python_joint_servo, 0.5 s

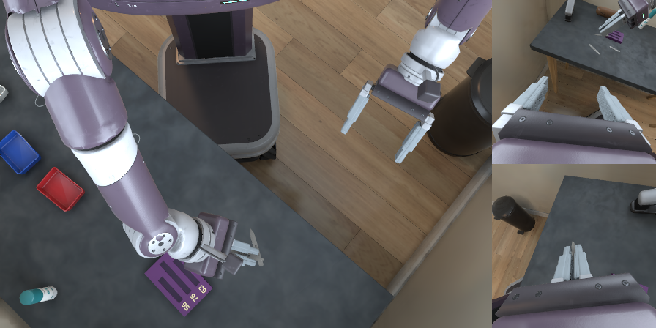R joints -15 47 45 52 72 34 62, 555 64 77, 21 60 -77, 94 -33 0, 9. L joints 51 18 55 103 92 50 6, 372 297 133, 64 -43 -63, -55 -83 1, 94. Torso joints 716. Camera 553 65 882, -20 1 -98, 7 100 0
right.servo_j([-0.258, 0.821, 0.779, 0.907, 1.256, 0.588, 1.090])
right.gripper.move(0.009)
left.servo_j([0.883, 0.313, 0.964, 1.795, 1.606, 0.881, 0.103])
left.gripper.move(0.094)
torso.move(0.716)

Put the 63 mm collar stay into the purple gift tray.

right.servo_j([-0.118, 0.655, 0.995, 0.941, 1.542, 0.453, 0.971])
left.servo_j([0.883, 0.312, 0.964, 1.795, 1.607, 0.880, 0.103])
